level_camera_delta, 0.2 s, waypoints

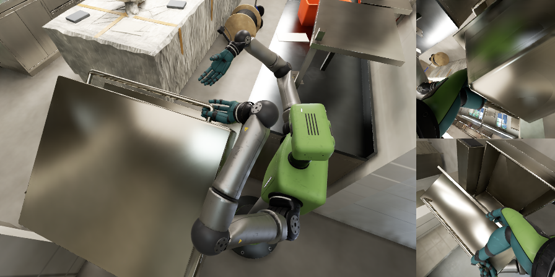R -6 539 700, -55 -22 -80, -39 92 2, 96, tips 15 -12 123, 21 106 124, 4 106 125, -12 106 122, -28 105 102. L -11 507 433, -93 12 34, -29 -82 -50, 0, tips 16 -48 120, 23 -54 124, 5 -48 122, -12 -66 121, -27 -53 109. Camera 2007, 0 84 55, 100 0 0

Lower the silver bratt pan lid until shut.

R517524545499501496500t500500500i500500500m500499500r500499500l500500500 L521539542490503499501t503477488i498514494m500500499r500501500l500499500
